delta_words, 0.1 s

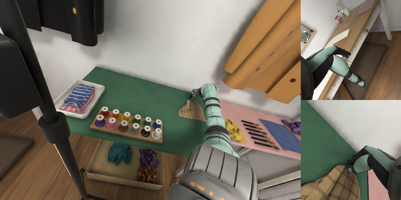R 430 461 661, 1 99 11, 12 -11 99, 0, tips 11 31 105, 18 37 104, 4 39 105. L -541 329 32, 0 100 0, 89 0 -46, 81, tips 13 10 103, 18 -89 104, 3 -89 105. Base. Head -55 30. Camera 497, 17 63 76, 97 -26 0

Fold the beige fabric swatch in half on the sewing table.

R down 13 away 8 tipaway 1t505527486i497484491m501491495 B500500500
